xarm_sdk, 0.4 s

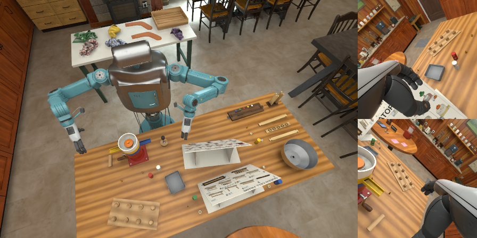R 470 -328 337, 0 0 -100, 97 26 0, 96, tips 15 -27 114, 21 120 115, 5 121 116. L 451 271 309, -2 -2 -100, -98 18 1, 38, tips 15 -20 124, 24 -73 125, 6 -73 125. Base. Camera 875 220 1233, -49 2 -87, 7 100 -2
right.set_servo_cartesian([470.3, -328.2, 337.5, 179.9, -0.1, 105.1])
right.set_gripper_position(850)
right.move_thumb(14.7, -27.2, 114.0)
right.move_index(20.9, 120.4, 114.8)
right.move_middle(4.7, 121.2, 116.1)
left.set_servo_cartesian([450.7, 270.8, 308.9, 179.2, -1.3, -100.2])
left.set_gripper_position(334)
left.move_thumb(15.2, -20.5, 124.2)
left.move_index(24.0, -73.4, 125.4)
left.move_middle(6.2, -73.1, 125.1)
base.move(0.0, 0.0, 0.0)

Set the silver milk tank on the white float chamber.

right.set_servo_cartesian([470.4, -328.2, 337.3, 180.0, 0.0, 105.0])
right.move_thumb(14.6, -27.3, 113.9)
right.move_index(20.8, 120.4, 114.8)
right.move_middle(4.7, 121.4, 116.0)
left.set_servo_cartesian([446.4, 372.2, 306.6, 179.3, -0.5, -83.5])
left.set_gripper_position(335)
left.move_thumb(15.3, -20.3, 124.2)
left.move_middle(6.1, -73.2, 125.1)
